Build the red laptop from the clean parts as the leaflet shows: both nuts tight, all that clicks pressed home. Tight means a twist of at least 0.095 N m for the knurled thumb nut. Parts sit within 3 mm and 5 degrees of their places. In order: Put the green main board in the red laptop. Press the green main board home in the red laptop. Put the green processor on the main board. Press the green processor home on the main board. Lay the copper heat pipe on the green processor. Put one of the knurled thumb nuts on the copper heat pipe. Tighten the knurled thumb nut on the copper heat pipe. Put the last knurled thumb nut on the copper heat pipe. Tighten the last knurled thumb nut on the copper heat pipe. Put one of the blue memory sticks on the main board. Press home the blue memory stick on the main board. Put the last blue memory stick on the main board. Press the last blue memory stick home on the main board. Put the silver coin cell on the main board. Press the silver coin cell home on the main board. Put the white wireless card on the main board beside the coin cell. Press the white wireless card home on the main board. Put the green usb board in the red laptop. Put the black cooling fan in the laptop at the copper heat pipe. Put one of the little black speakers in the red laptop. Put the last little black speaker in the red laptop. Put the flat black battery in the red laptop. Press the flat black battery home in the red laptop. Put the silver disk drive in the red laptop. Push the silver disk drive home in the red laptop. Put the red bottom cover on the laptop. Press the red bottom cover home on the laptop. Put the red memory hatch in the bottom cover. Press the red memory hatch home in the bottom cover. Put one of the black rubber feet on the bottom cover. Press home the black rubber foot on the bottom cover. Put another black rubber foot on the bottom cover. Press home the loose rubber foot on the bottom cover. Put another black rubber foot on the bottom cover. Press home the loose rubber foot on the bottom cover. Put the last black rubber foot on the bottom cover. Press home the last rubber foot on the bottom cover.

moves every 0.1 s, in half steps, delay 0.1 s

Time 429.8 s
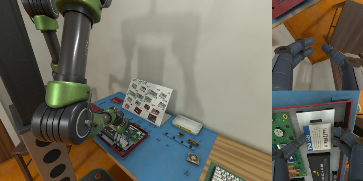C524 R481647396500600500433500425050t500468645i512535647m488535646e459544311 L352633526500600500405500469015t500516646i512484647m488484646e382558448

R503504504
R503506504
R501508503
R500508500
R500508500
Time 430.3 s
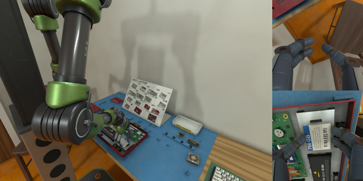C524 R481649396500600500433500425050t500468645i512535647m488535646e458545312 L352633526500600500405500469015t500516646i512484647m488484646e382558448

R501506498
R501506498
R498504499499500502500
hold
R500500500
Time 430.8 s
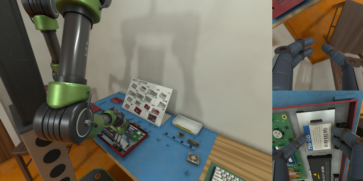C524 R481650396500600499433500425050t500468645i512535647m488535647e458546313 L352633526500600500405500469015t500516646i512484647m488484646e382558448

hold
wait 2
Rt500515496i500486497m500489498
Rt500507499i500492499m500494499
Rt500497500i500499500m500499500
Rt500494501i500502500m500501500
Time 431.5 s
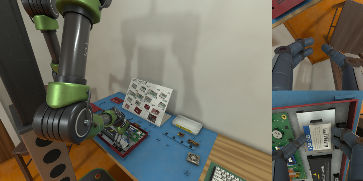C524 R481650396500600499433499425050t500468645i512535647m488535647e458546313 L352633526500600500405500469015t500516646i512484647m488484646e382558448

Rt500493501m500502500
Rt500495500
Rt500498500m500501500
hold
R499498497
R499492497503500499500
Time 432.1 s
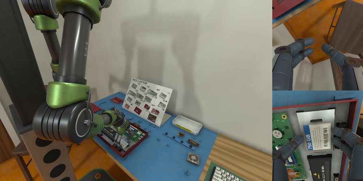C524 R481649396500600499433499425058t500461646i512537647m488537647e458546313 L352633526500600500405500469015t500516646i512484647m488484646e382558448

R501490498t500505500i500495500m500495500
R501492498
Rt500505500i500495500m500495500
Rt500505500i500495500m500495500
Rt500508498i500494499m500494499
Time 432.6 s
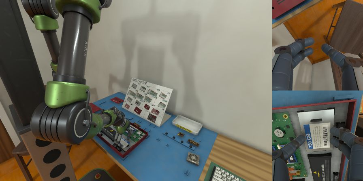C524 R481648396500600500433500425045t500468646i512531647m488531647e457545312 L352633526500600500405500469015t500516646i512484647m488484646e382558448

Rt500503500i500497500m500498500
Rt500510498i500492499m500492499
Rt500498500i500501500m500501500
R501502498
R501506498t500495501
